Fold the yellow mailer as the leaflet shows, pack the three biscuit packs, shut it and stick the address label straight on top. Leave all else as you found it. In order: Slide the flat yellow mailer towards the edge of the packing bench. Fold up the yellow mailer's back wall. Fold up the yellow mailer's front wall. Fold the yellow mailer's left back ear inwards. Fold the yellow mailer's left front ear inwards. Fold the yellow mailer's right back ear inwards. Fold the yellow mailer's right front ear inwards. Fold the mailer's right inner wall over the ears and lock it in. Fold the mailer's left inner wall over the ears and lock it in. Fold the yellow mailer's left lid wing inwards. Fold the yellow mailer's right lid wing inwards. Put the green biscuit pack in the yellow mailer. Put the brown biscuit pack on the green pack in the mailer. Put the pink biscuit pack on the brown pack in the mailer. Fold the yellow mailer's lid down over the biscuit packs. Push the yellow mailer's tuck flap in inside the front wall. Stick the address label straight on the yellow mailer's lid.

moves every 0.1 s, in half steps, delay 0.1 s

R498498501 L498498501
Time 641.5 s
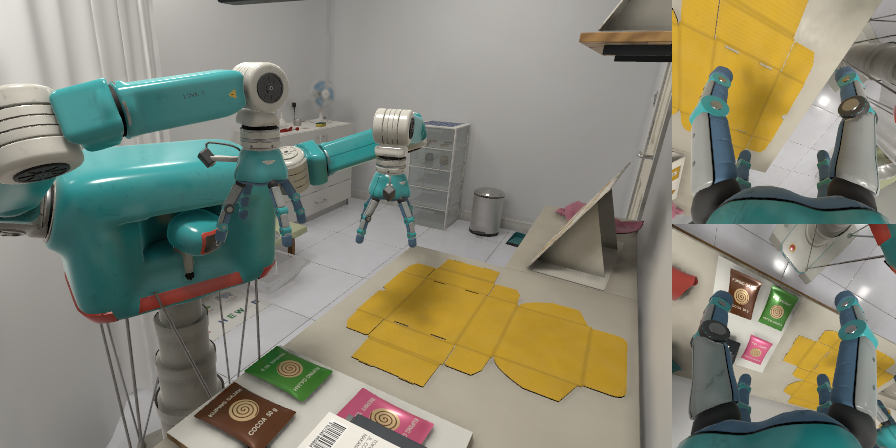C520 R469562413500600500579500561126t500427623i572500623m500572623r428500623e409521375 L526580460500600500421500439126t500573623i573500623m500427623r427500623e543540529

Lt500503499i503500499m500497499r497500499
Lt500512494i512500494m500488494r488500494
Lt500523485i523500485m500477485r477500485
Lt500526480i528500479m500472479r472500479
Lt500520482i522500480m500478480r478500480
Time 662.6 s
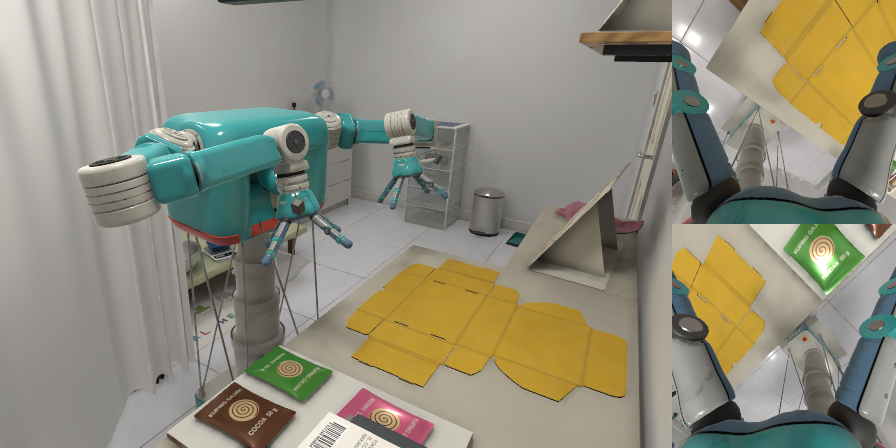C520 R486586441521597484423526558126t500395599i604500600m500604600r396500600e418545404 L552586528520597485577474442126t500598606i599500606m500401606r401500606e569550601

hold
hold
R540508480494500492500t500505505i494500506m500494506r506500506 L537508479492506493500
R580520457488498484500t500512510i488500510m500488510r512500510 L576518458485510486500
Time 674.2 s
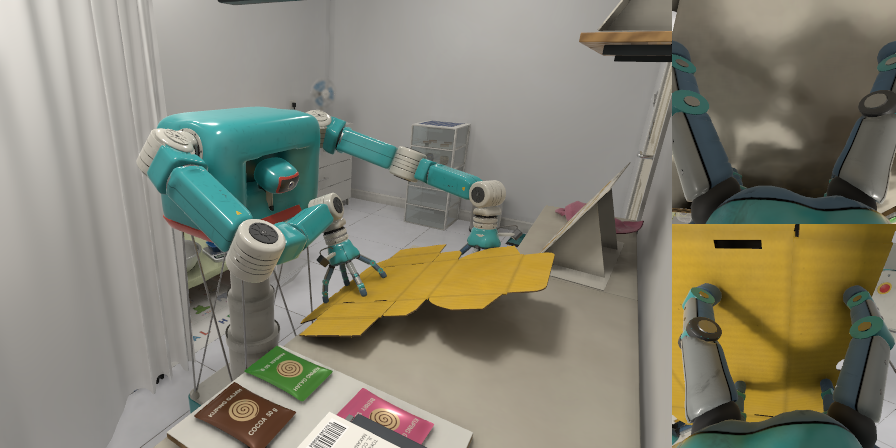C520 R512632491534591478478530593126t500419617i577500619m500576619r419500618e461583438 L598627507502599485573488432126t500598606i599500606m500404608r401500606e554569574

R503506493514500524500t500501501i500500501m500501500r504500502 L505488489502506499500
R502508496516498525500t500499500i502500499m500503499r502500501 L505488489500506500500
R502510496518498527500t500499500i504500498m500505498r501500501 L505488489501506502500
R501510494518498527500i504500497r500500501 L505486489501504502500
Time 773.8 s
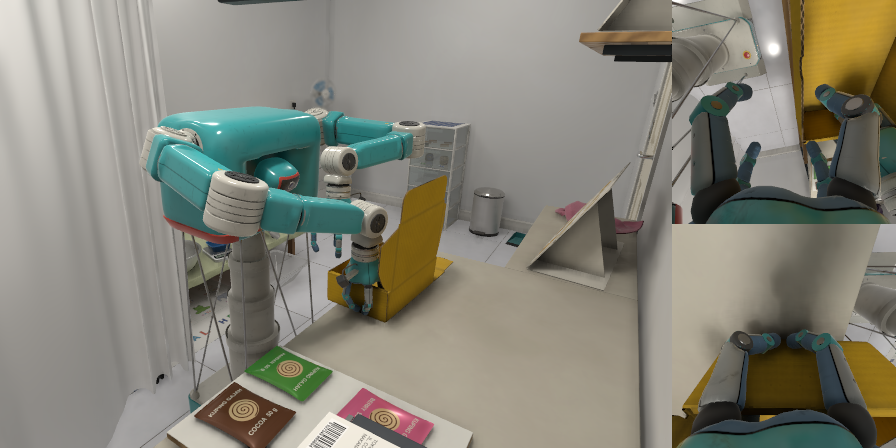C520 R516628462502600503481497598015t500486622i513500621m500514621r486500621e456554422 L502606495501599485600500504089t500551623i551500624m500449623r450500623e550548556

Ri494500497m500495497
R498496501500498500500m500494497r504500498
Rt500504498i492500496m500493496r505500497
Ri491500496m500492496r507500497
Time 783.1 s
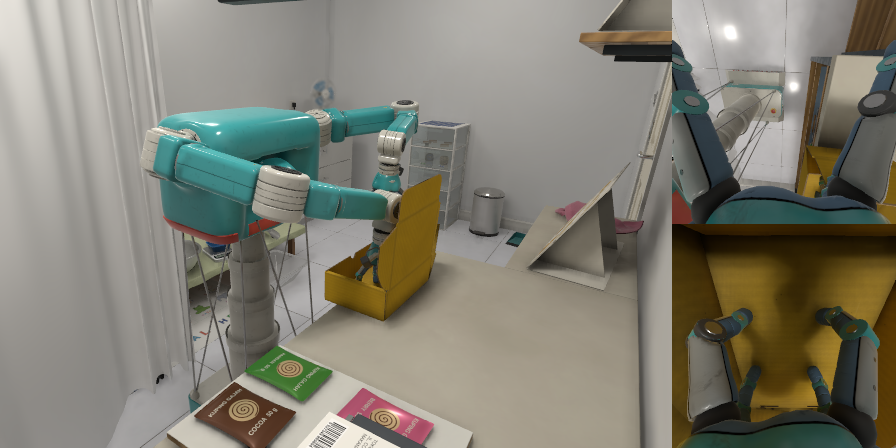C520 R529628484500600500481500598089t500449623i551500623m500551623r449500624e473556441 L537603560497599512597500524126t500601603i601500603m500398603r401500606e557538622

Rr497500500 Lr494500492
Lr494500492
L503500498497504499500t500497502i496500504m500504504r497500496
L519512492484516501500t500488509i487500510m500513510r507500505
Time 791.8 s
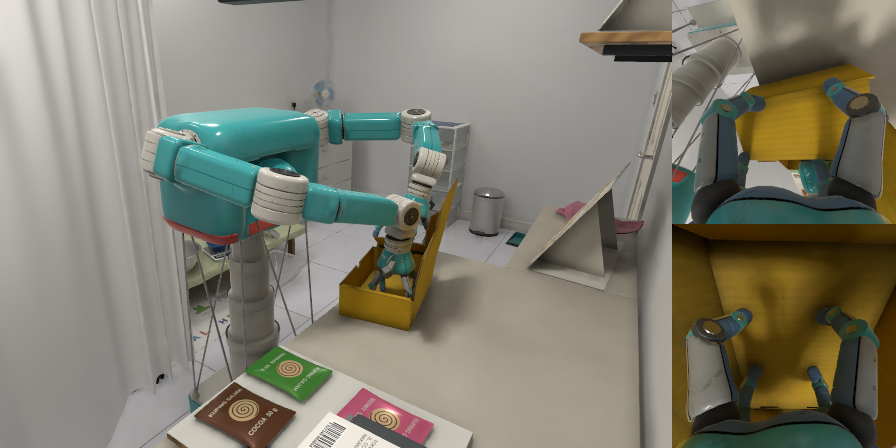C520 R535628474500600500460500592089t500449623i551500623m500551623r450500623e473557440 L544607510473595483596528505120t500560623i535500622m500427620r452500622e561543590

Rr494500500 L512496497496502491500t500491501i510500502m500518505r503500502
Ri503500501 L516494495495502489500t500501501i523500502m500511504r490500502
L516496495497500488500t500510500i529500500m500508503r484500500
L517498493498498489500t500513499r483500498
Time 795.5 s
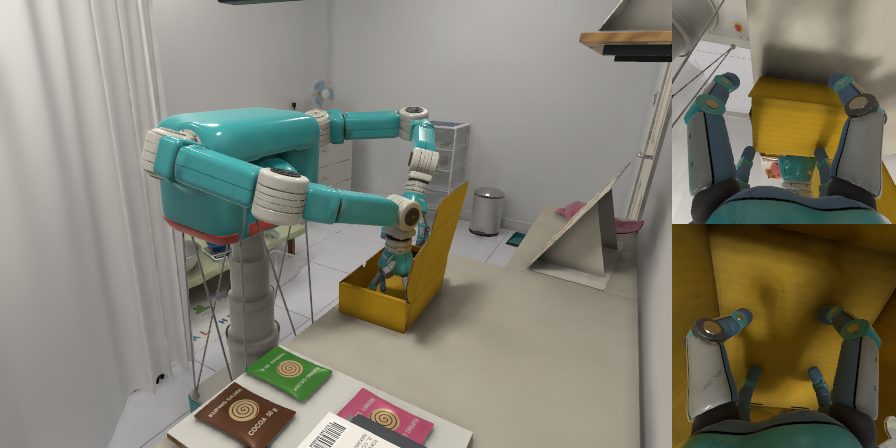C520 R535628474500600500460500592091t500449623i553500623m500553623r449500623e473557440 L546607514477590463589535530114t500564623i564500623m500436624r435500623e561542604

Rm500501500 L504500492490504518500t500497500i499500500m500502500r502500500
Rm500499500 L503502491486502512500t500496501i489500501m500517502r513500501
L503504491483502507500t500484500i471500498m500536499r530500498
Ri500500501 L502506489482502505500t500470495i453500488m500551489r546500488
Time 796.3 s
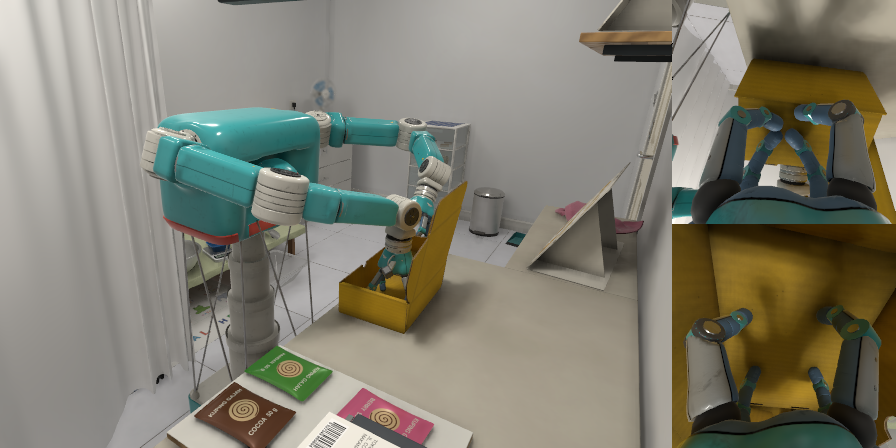C520 R535628474500600500460500592091t500449623i553500623m500553623r449500623e473557440 L548608510463577447584552517026t500526619i513500615m500487614r487500614e561552609

L497508492482502490500t500510500i518500501m500470499r470500500
L498506494486500493500t500499500m500489498r481500498
Lt500497500m500498499r489500498
Ri498500502m500497501 L499500498499500498500m500503500r504500500
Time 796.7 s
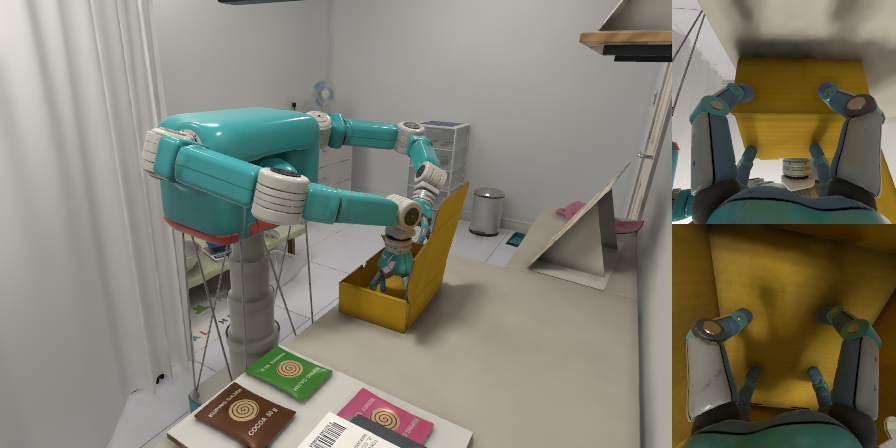C520 R535628474500600500460500592090t500449623i553500623m500552623r449500623e473557440 L548609509467571438587549510100t500553623i551500623m500440622r442500623e560556612

Lm500505501r509500501
Lm500506501r510500501
Ri498500501 L497500492507500496500m500507502
L494500480518502488500m500508502
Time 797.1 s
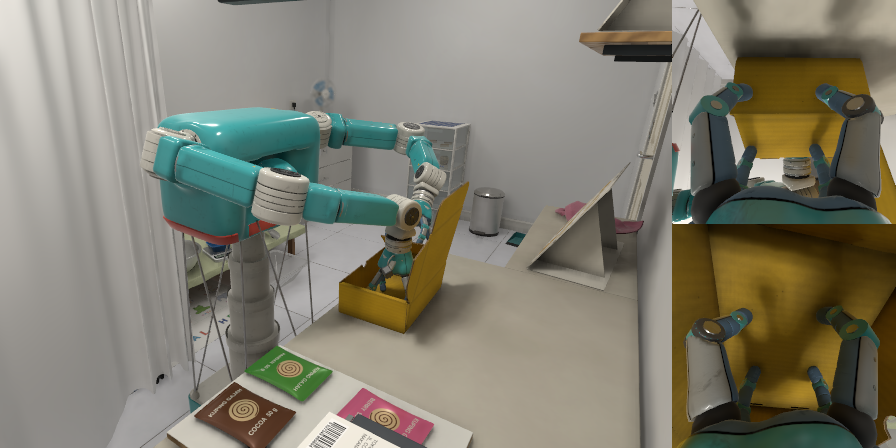C520 R535628474500600500460500592089t500449623i552500623m500552623r449500623e473557441 L548609509467571438587549509097t500552623i551500623m500441622r446500623e560556612

L494500473530502483500m500509501
Ri497500501 L495504477533500481500m500507501
L497508485530498480500m500506500
L498512487530500480500
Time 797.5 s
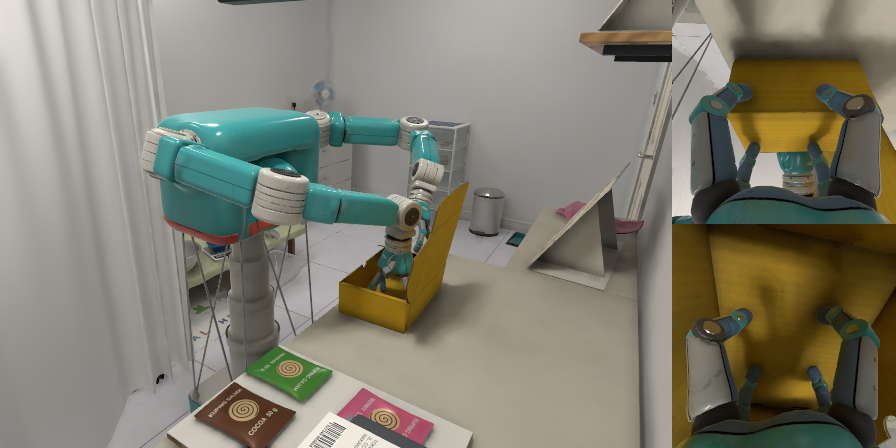C520 R535628474500600500460500592089t500449623i552500623m500552623r448500623e473557441 L546610505474584452591537516090t500552623i551500623m500448623r449500623e562549601

L500514488531500482500m500504500
Rm500497500 L500516488531500482500m500502500
L501518490530500480500
Ri496500501 L502518492530500480500
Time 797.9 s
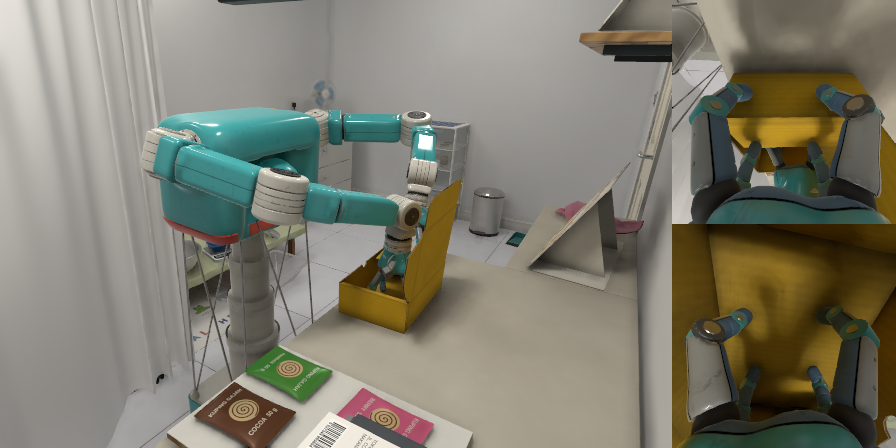C520 R535628474500600500460500592089t500449623i552500623m500552623r448500623e473557441 L546613503486595472595521522088t500552623i551500623m500450623r449500623e561544587

Rr506500500 L500518493531500482500e482482428
L500520493531500482500m500501500
L500516493523500485500m500500501
L501508497512500492500
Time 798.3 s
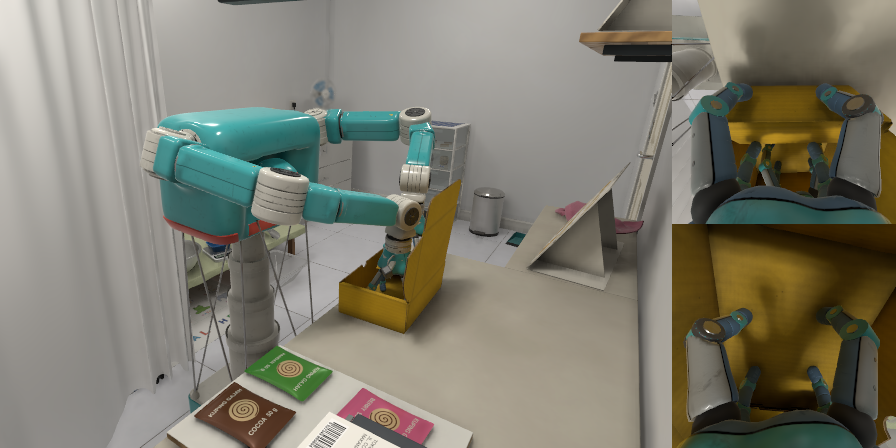C520 R535628474500600500460500592089t500449623i552500623m500551623r448500623e473557441 L547617502499600494597502525088t500552623i551500623m500450623r449500623e557541572

Ri496500501
hold
hold
L502506499t500491500i492500500m500508500r509500500
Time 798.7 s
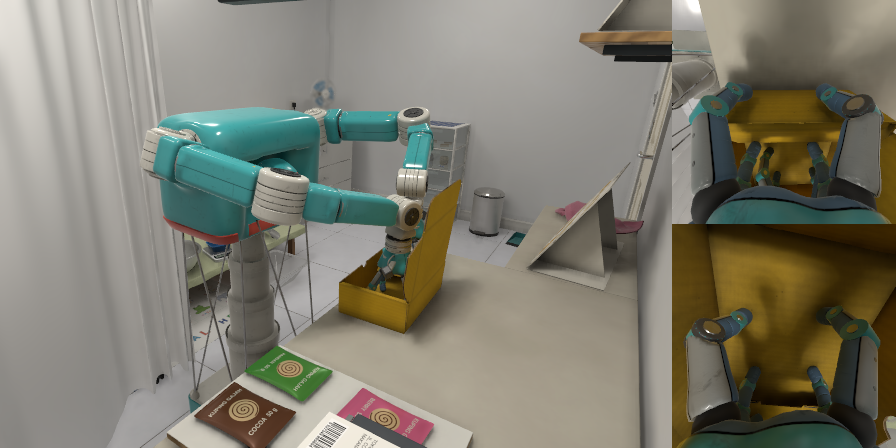C520 R535628474500600500460500592089t500449623i552500623m500551623r448500623e473557441 L547618502503600499597498525089t500552623i551500623m500449624r449500623e556541569

L505514497500502500500t500488500i489500500m500511500r513500501
Rr507500501 L508518497t500489500i488500500r513500501
Rm500498501 L510516501t500490500i488500500m500511500r512500500
Ri495500501 L509514503t500501500i488500500m500512500r499500500
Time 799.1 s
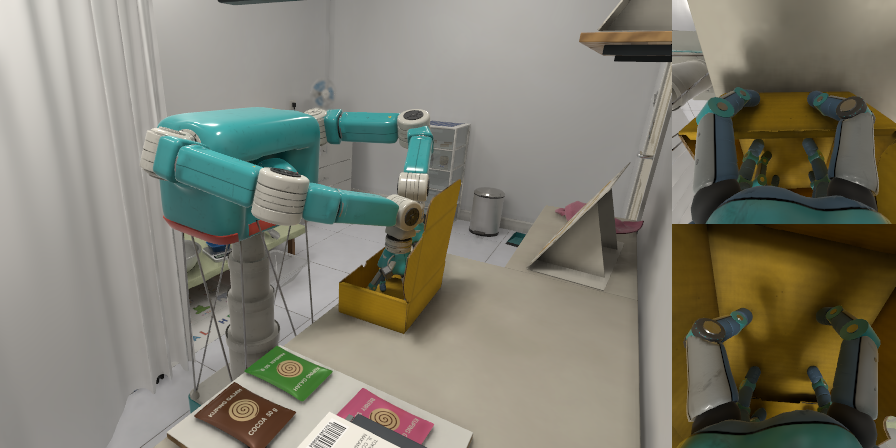C520 R535628474500600500460500592089t500449623i552500623m500551623r448500623e473557441 L548621501503600499597498524071t500541623i541500623m500457624r459500624e556542569

L508514504t500495499i492500498m500508498r509500498
L509512503
L510510501m500505498
Rr507500501 L510508501t500494499i495500499m500507499r508500499
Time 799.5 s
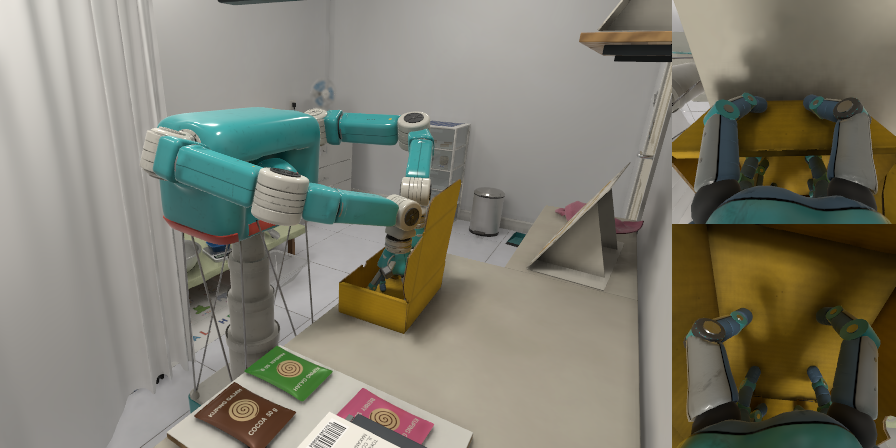C520 R535628474500600500460500592089t500449623i552500623m500551623r448500623e473557441 L550624502502600499597498524058t500536623i532500622m500464622r466500622e556544569

L509508503
hold
Lt500495500i494500499m500506499r507500499
Lt500494500i493500499m500507499r508500499
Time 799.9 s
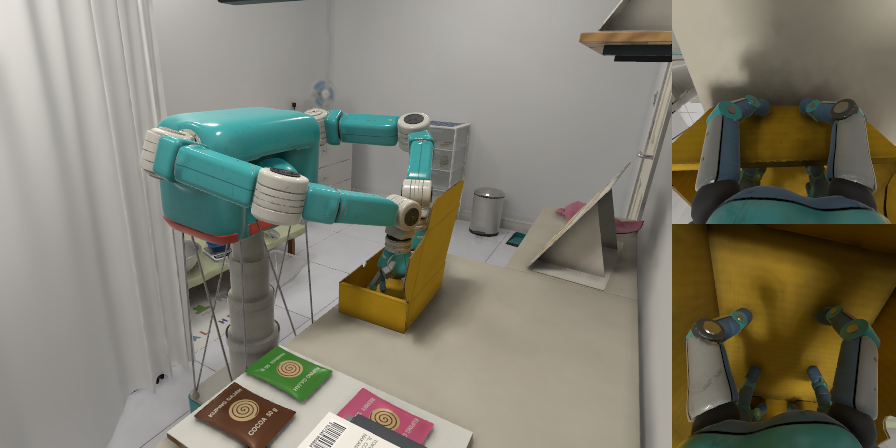C520 R535628474500600500460500592089t500449623i552500623m500551623r448500623e473557440 L551625502503600499597497524049t500531622i529500621m500469622r470500622e556545569

Lt500494499i492500498m500509498r510500498
Lt500494499i491500498m500510498r511500497
Ri494500501r508500501 Lt500494498i490500497m500511497r513500496
Rm500499500 Lt500493498i489500497m500512497r514500496
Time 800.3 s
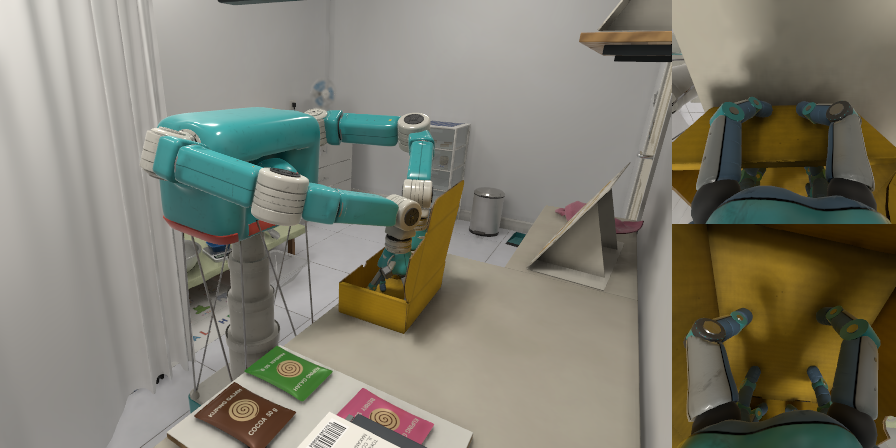C520 R535628474500600500460500592089t500449623i552500623m500551623r448500623e473557440 L551625502503600499597498524042t500527622i526500621m500472622r472500622e556545569

Lt500494498i490500497m500510497r512500496
Lt500497499i494500498m500505498r507500498
Lt500499500i497500499m500502499r504500499
Lt500501500i499500500m501500500r502500500
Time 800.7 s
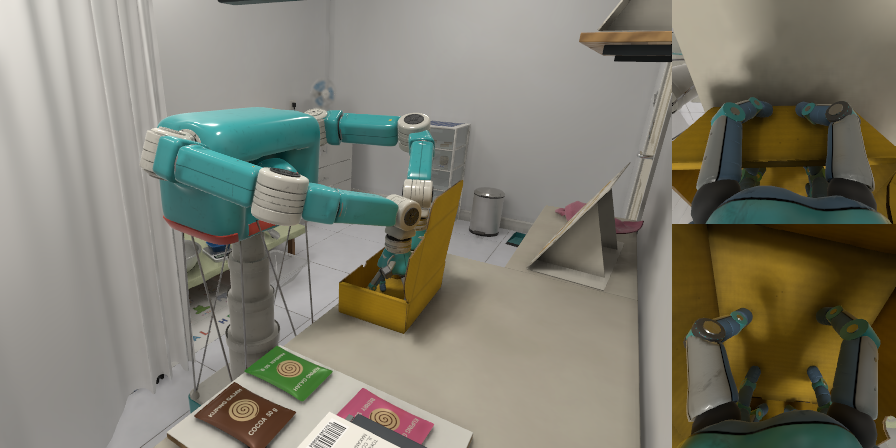C520 R535628474500600500460500592089t500449623i552500623m500551623r448500623e473557440 L551625502503600499597498524040t500526622i525500622m500473622r474500622e556545569

Lt500501500i500500501m500498500r501500500
Rr508500500 Lt500499499i497500499m500501500r503500499
L504502499500500500500t500489496i483500493m500514495r516500493
L508506502498500501500t500485494i478500489m500521491r522500490
L509506503t500485494i478500489m500522491r523500489
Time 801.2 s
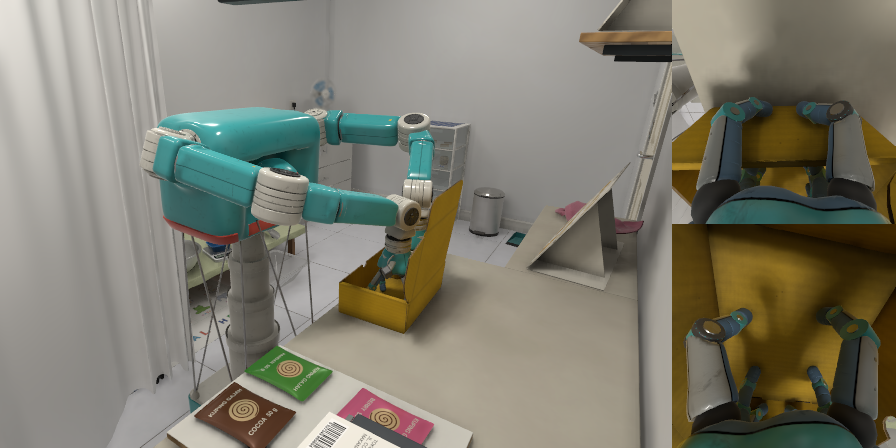C520 R535628474500600500460500592089t500449623i552500623m500551623r449500623e473557440 L551625502503600499597498524040t500526622i525500622m500473622r474500622e556545570

Ri494500501 L512508504i478500489m500522490r524500489
L511508502i479500490m500521490r523500489
L508506502t500490495
Ri493500501 L506504501t500492496i483500491m500514493
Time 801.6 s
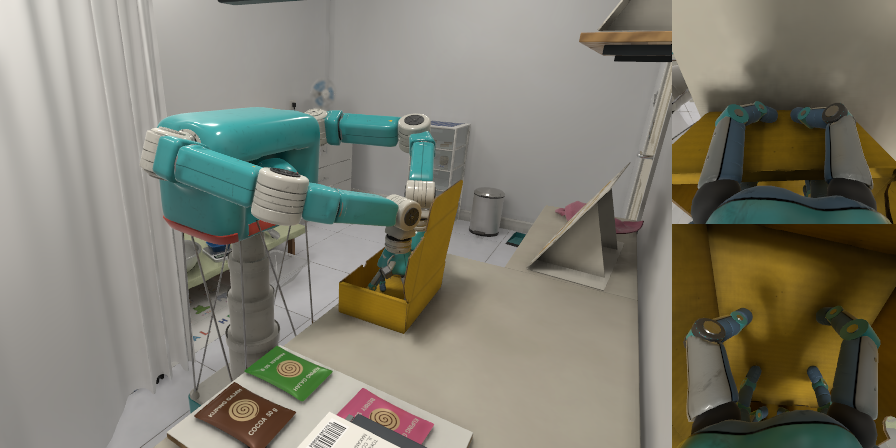C520 R535628474500600500460500592089t500449623i552500623m500551623r449500623e473557441 L553626503502600498597498524022t500518619i517500618m500482618r483500619e557546571

Rr506500501 L504502499t500488495i480500490m500515493r517500491
Li479500489m500516492r518500490
Lt500488494i478500488m500517491r519500489
Lt500487493i477500486m500518489r520500487
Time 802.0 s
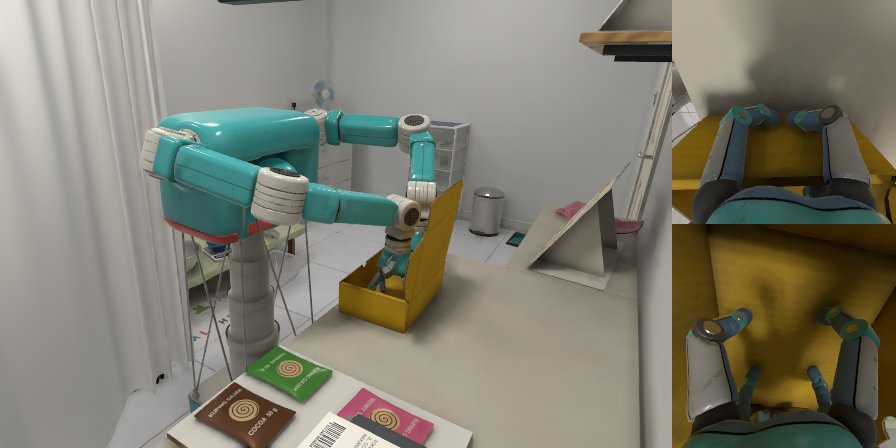C520 R535628474500600500460500592089t500449623i551500623m500551623r449500623e473557441 L553626503502600498597499524013t500514618i514500618m500488617r488500618e557546571

Rm500500501 Lt500487492i476500484m500519487r521500485
R496516501498502501500 Lt500486491i475500483m500520486r522500484
R499490496498514501500 L504504499498500501500t500485490i475500482m500521485r523500483
R504456492500526500500r506500501 L504504499497500502500i474500481m500522484r524500482
R500422507500524500500i501500500r501500500 L503504501495498503500t500484489i473500480m500523483
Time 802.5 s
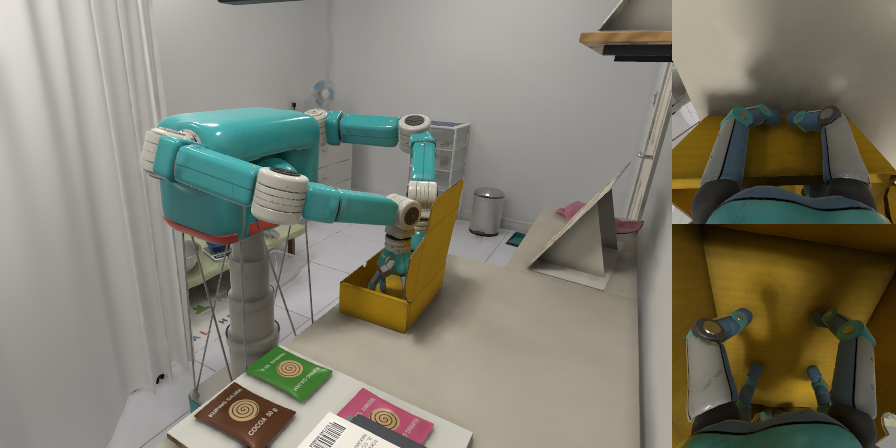C520 R535627474499600500467500594089t500449623i547500624m500551624r453500624e473557440 L554626503501600497597499524012t500513618i514500619m500488618r488500618e557546571

R484410527500514500500i505500499m500500499r496500499 Li472500479r525500480
R470418549500506500500r495500499 L498504501496500501500t500483489m500524482r526500480
R457432559 L498504501494500502500
R445456572i502500500
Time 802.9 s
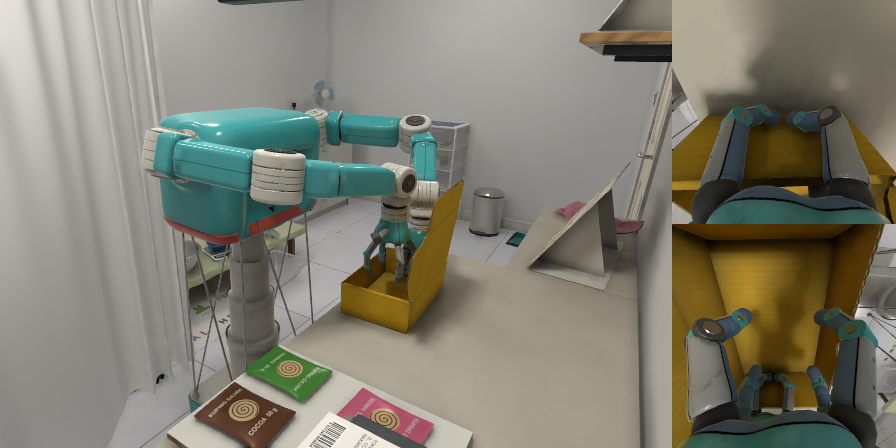C520 R531610481500600500476500597089t500449623i550500623m500551623r451500623e472547438 L554626503500600494597501524012t500513618i514500619m500488618r489500618e558546573

R440478580 L498504501497500502500
R460496589503492491500r499500500 L498504501497500502500
R491508592506486480500
R516518576507486478500
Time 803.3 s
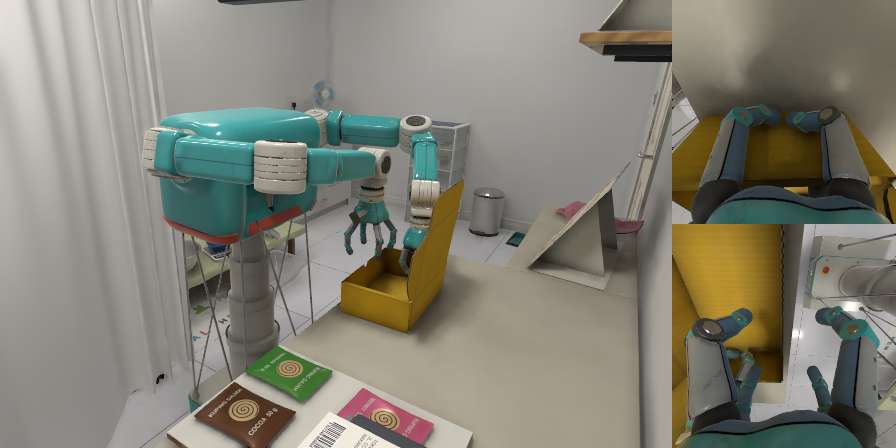C520 R521606498505600501472500596089t500449623i551500623m500551623r449500623e473543440 L554626503498600492597504524012t500513618i514500619m500488618r489500618e558547574

R527522549506488484500
R521514525
R508504509
hold
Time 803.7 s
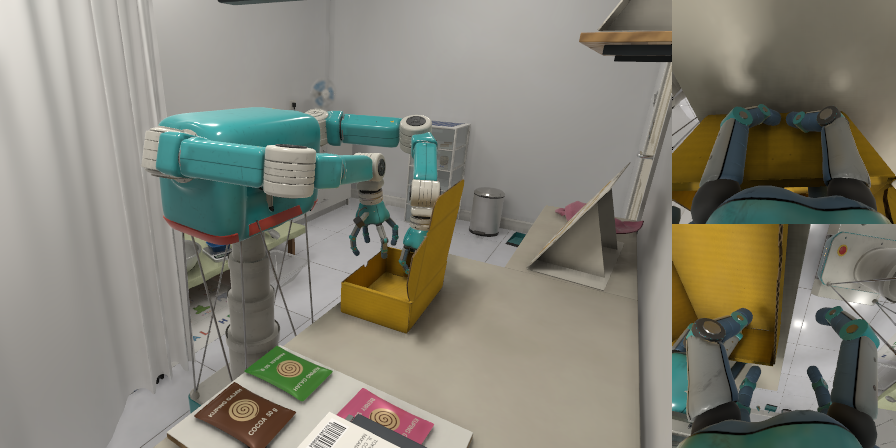C520 R526610508514599505466500594089t500449623i551500623m500551623r449500623e477546446 L554626503498600492597504524012t500513618i514500619m500488618r489500618e558547575

hold
R501508497500498500500 L498504501500498500500
R501516497500496500500 Lt500488493i477500486m500518488r520500486
R501518497 L499504503t500494497i485500492m500511494r513500492
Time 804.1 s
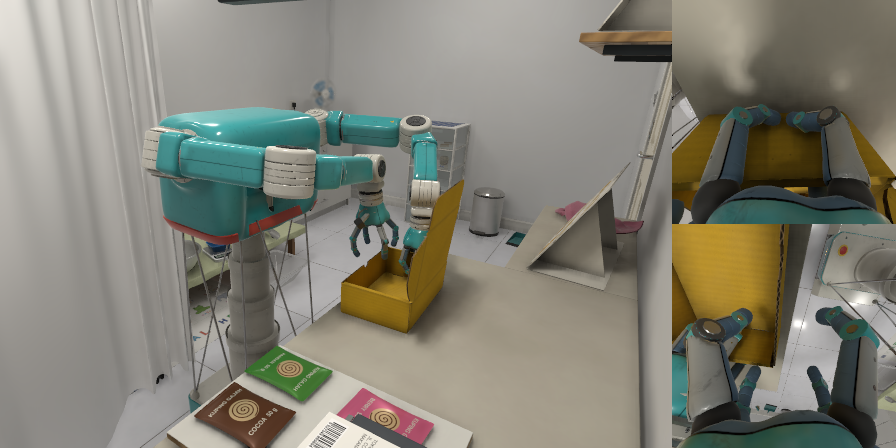C520 R526611507514599505465500594089t500449623i551500623m500551623r449500623e477547446 L554626503498600492597504524011t500513618i514500619m500488618r488500618e558547575

R501514497 L499504503500498500500t500498499i491500496m500505497r507500496
R498518494 L501504504t500501500i495500498m500501499r503500498
R498522494r500500501 L501504504500496500500t500502501i498500500m500498501r501500500
R500522493 Lt500503501i501500501m500497501r499500500
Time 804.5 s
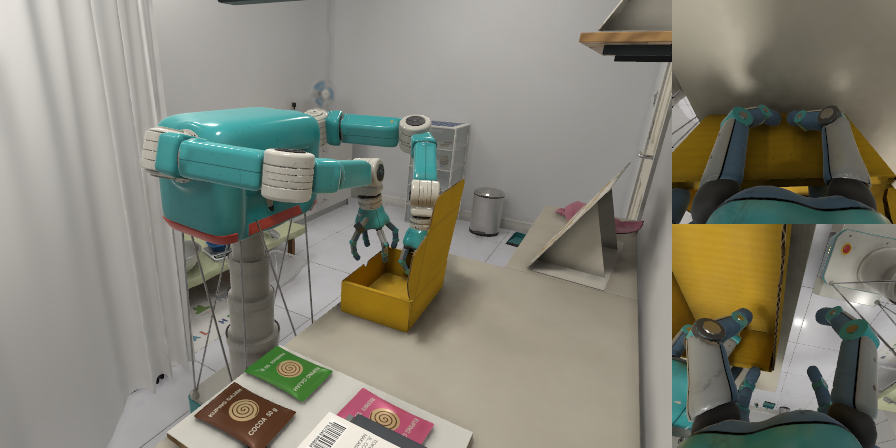C520 R526613507516598507464500593089t500449623i551500623m500551623r448500622e476548445 L554626503499600492597503525014t500514619i514500619m500487618r487500619e558547575

Rr501500502 Lt500503502i503500502m500496502r498500501
Rr501500503 Lt500504502m500495502r498500501
Rr502500503 Lr497500502
Lt500500501i500500501m500499501r500500501
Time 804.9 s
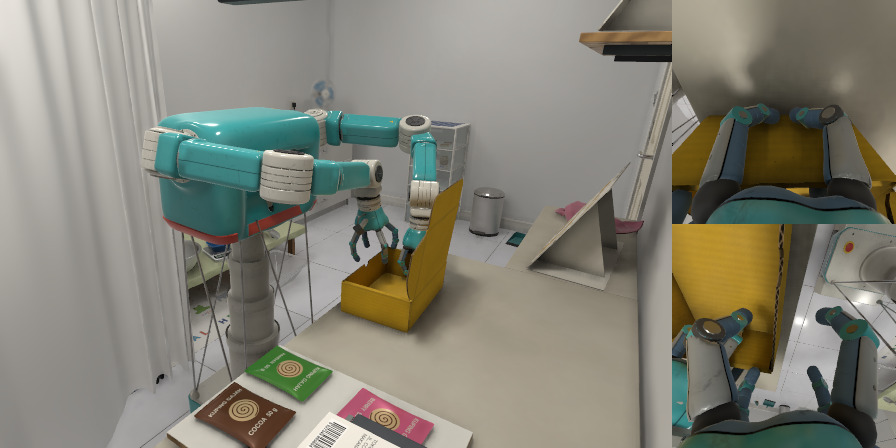C520 R526613507517598507463500593089t500449623i551500623m500551623r448500622e476549444 L554627504499600492596503526022t500518621i516500620m500483620r484500620e558547575

Rr502500503
Rr502500503 Lt500499500
L502498499t500499500i499500500r502500500
Rr502500503 Li499500500
hold
Rr502500503 Lr501500500
Lt500504501i505500501m500496501r496500501
R501522494 Lt500511502i512500502m500490502r489500502
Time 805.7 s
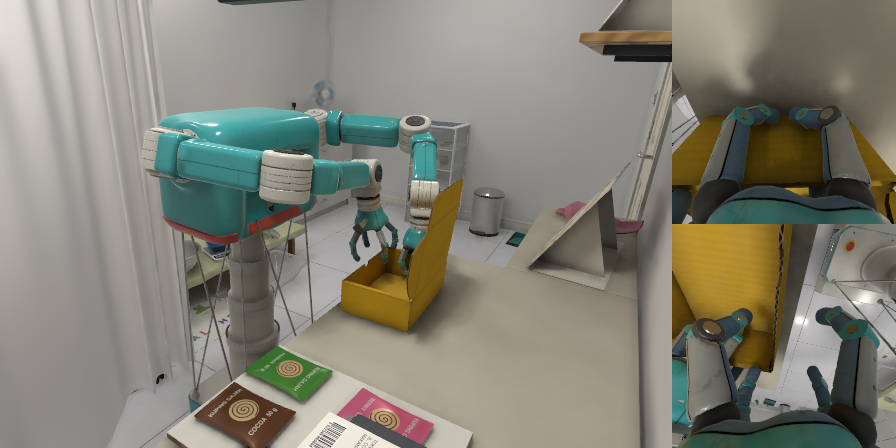C520 R526613507518598508463500593089t500449623i551500623m500551623r448500623e476548444 L554627504499600492596503526022t500517622i515500621m500482621r484500621e558547575

Rr503500502 Lt500514501i516500502m500486502r484500501
R500524493 Lt500511501i513500501r487500501
Lt500506500
hold
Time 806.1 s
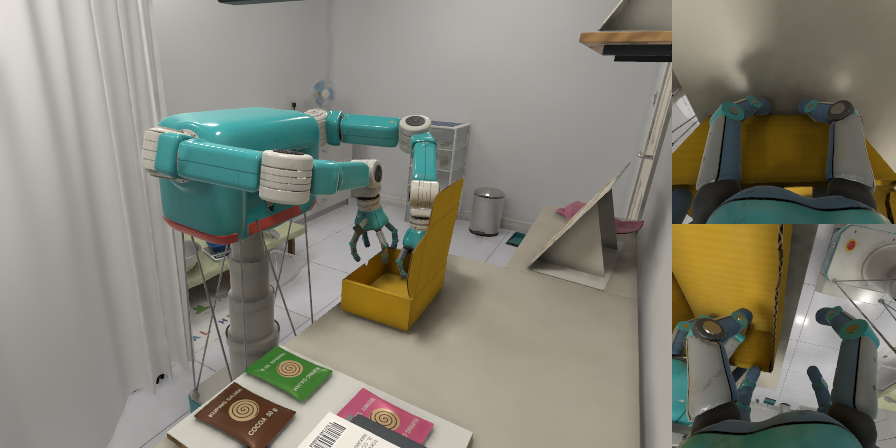C520 R526613507519598508463500593089t500449623i551500623m500551623r448500623e476549444 L554627504499600492596503526048t500531623i530500623m500470623r470500623e558547575

Lr498500500
L502494499
Rr504500502 L504474499498500501500
L506452498497500502500
L507442500497500502500
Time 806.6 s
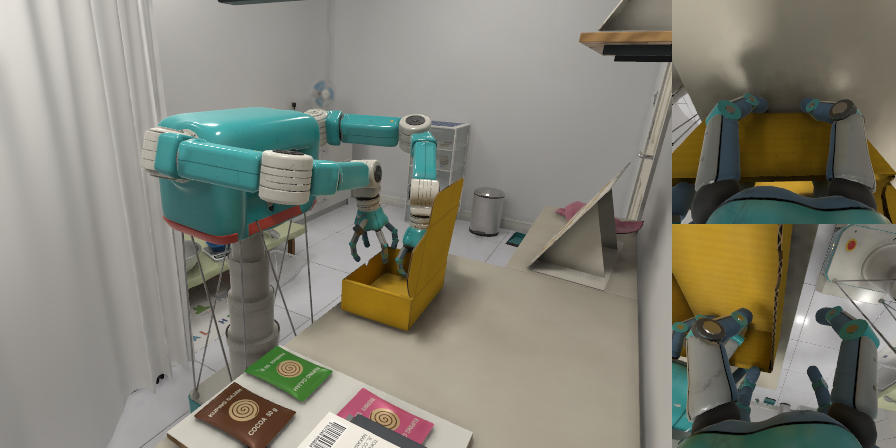C520 R526613507519598508463499593089t500449623i551500623m500551623r447500623e476549444 L554625504499600492596504526051t500532623i532500623m500468623r468500623e558546575

L506440501497500502500
Rr505500502 L508438504495500503500
L511442510
L518458527
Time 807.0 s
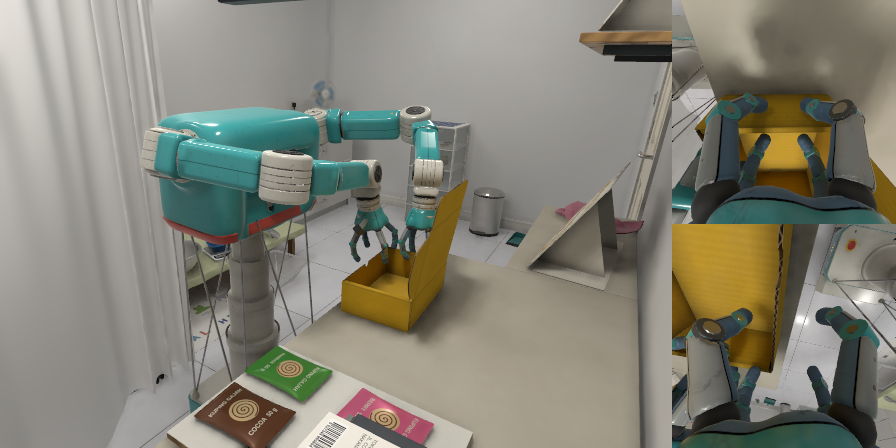C520 R526613507519598508463499593089t500449623i551500623m500551623r448500623e476549444 L555612504497599488596506526051t500532623i532500623m500468623r467500623e559539580

L523474542
Rr505500502 L527486552503500501500
R498518494r506500502 L527492556
R498500494 L527492556502500499500
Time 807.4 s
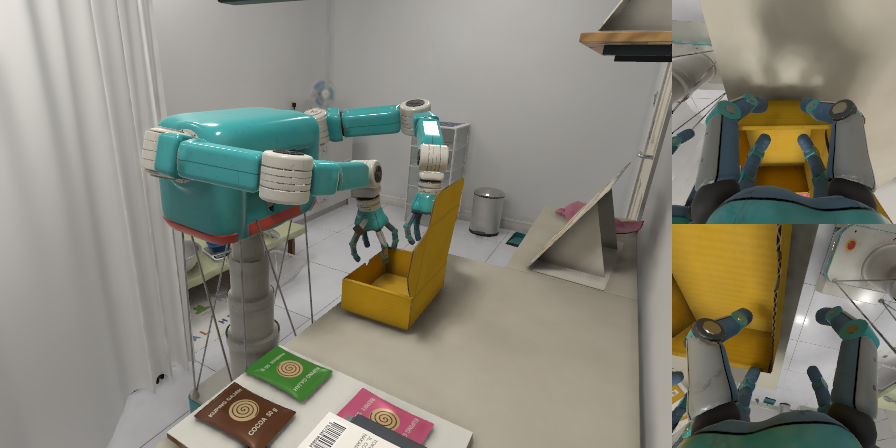C520 R526613507519598508463499593089t500449623i551500623m500551623r447500623e476549444 L559605512497599488596506526051t500532623i532500623m500468623r467500623e560535588

R494480494r507500502 L525492553502500499500
R483468492 L516494532
R467460483r501500499
R467466464497502507500r497500498 L497496499502500499500
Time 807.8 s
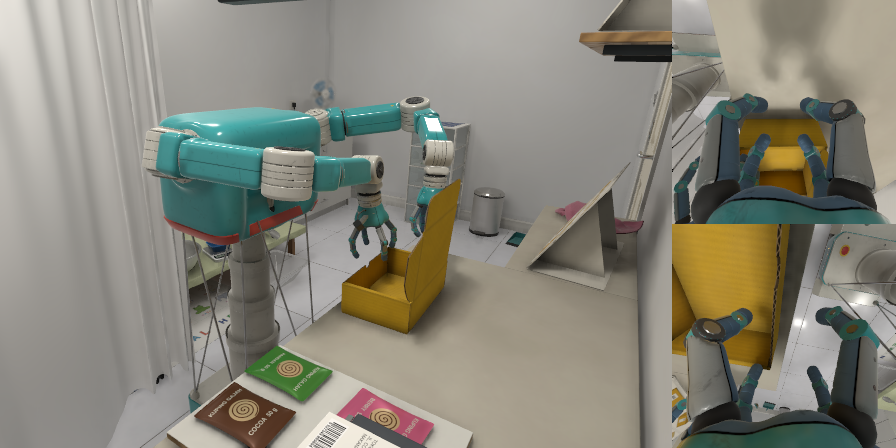C520 R524610506515599506464500593089t500449623i551500623m500551623r453500625e475546443 L564604522497599490596505526051t500532623i532500623m500468623r467500623e561534598

R478470448497506509500r496500498 L497498499
R489476433496508512500
R498480420495510515500r498500500
R501482413494512516500
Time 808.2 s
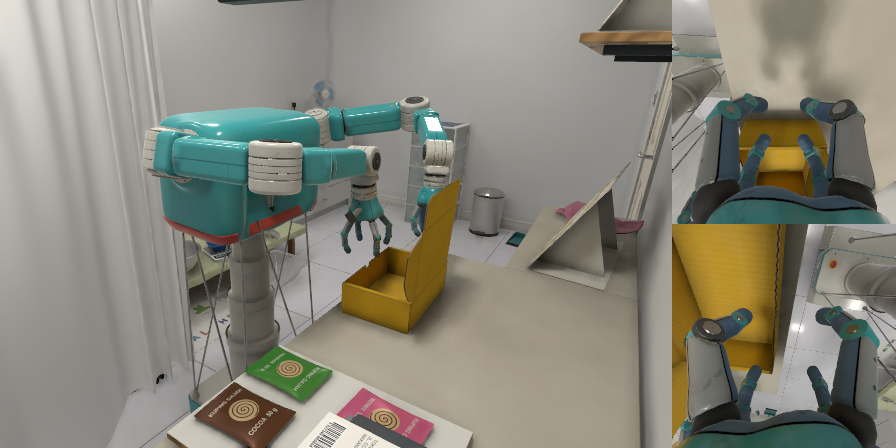C520 R519604495509600503467500595089t500449623i551500623m500551623r450500623e470542436 L564604522498600490596505526051t500532623i532500623m500468623r467500623e561534598

R500484423495510515500
R499488455
R498494487499502503500
hold
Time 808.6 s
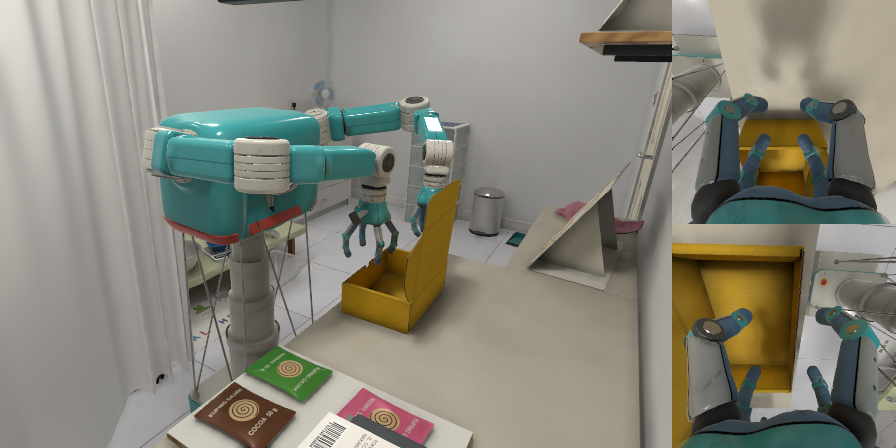C520 R520601480500600501474499596089t500449623i551500623m500551623r449500623e466540431 L564604522498600490596505526051t500532623i532500623m500468623r467500623e561534598

hold
R535512484 L512492504488522500500t500505500i505500500m500495500r495500500
R568526469499502498500 L525488510478546500500t500514500i514500500m500486500r487500500
R571544470 L533488514473554499500t500518500i518500500m500482500r482500500
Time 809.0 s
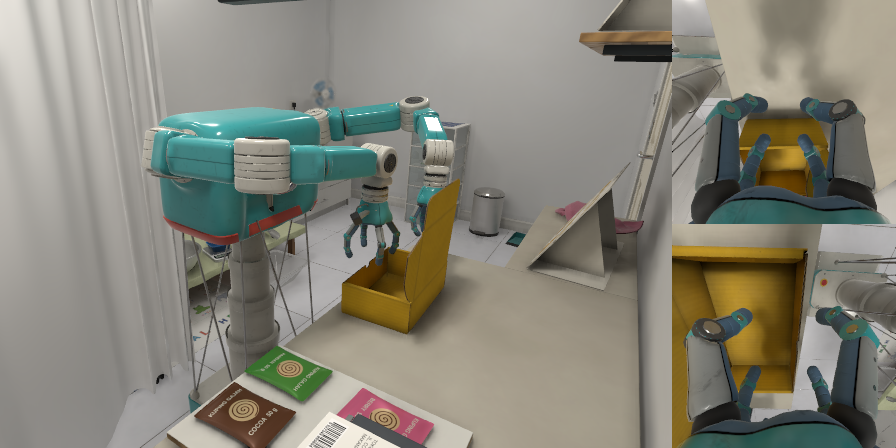C520 R522602478500600500474500597089t500449623i551500623m500551623r449500623e467541432 L565604522497599487598505520053t500533623i533500623m500467623r467500623e561534599

R558558476 L531486511472554497500i515500500m500485500
R540572481 L528486510472554497500
R527578487 L530486509473554499500
R514576496 L529486505471550500500
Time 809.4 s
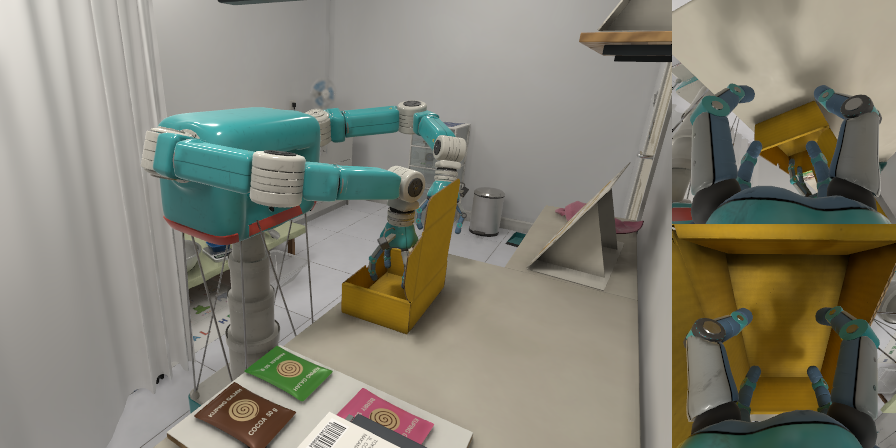C520 R535614473499600500475500597089t500449623i551500623m500551623r449500623e472549439 L572601524490595471598504479087t500550623i550500623m500450623r450500623e560538609

R504566499 L527486494469544504500
R498548501 L518486473460526512500
R498532501 L508486454455508522500e503544493
R497518499 L486490449469502518500
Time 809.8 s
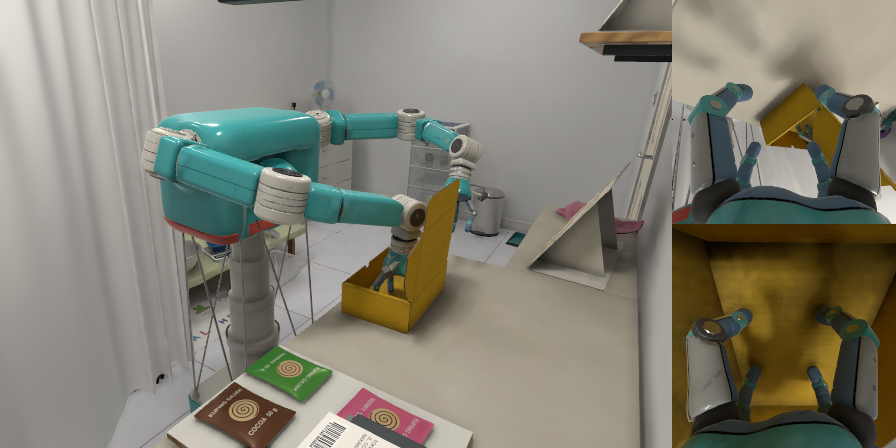C520 R537628472500600500475500597089t500449623i552500623m500551623r449500623e474557442 L577598522475585453587498451088t500551623i551500623m500449623r449500623e560545612

Rr499500500 L466494453487498506500
L448496460499484498500
Ri498500501m500500501 L438498471502468499500
Rr498500501 L441498472500456500500
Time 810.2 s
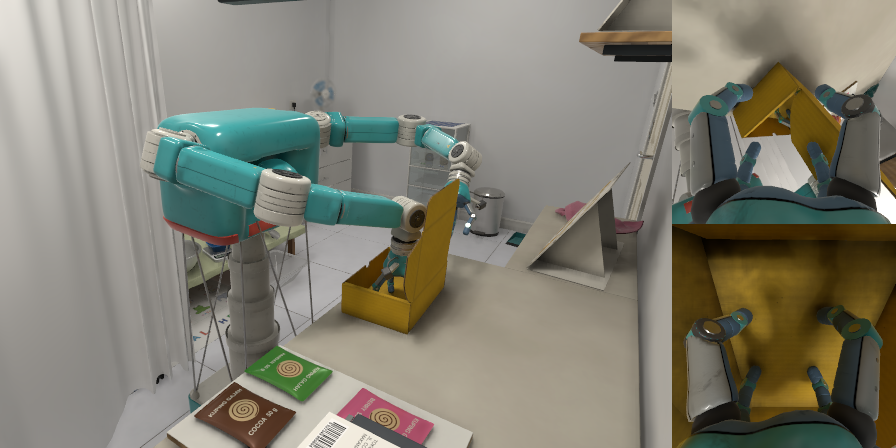C520 R538629472500600500475500597089t500449623i553500622m500551623r450500622e474558442 L571597512472576441589498454089t500551623i551500623m500449623r449500623e561548610

L450498464500450500500e498444487
L464498457501450502500
R497516499498502501500i497500501 L475498454499452503500
Ri497500502 L493500449499462503500r498500500
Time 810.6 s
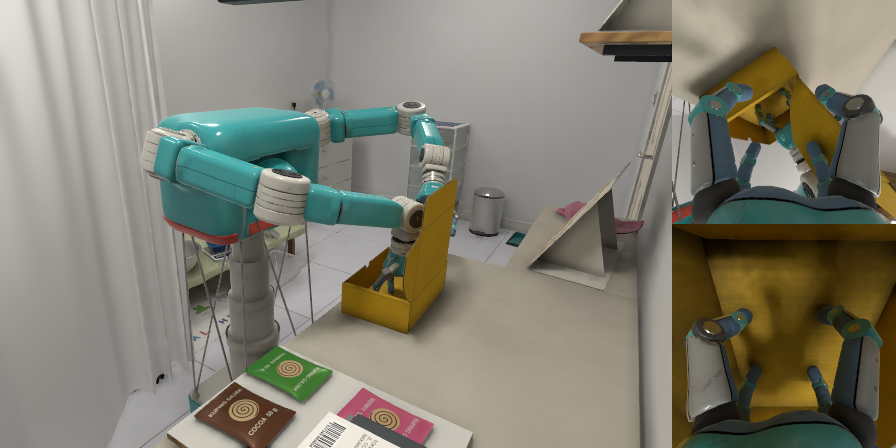C520 R538629472500600501475499597089t500449623i552500622m500551623r450500623e474558442 L561597504493576435599497487089t500551623i551500623m500449623r450500623e560538608

Rm500501501r497500501 L514500445500474500500r497500500
R497518499498500501500 L522500454500484500500
Ri497500501 L513498477500492500500r496500500
Rr497500501
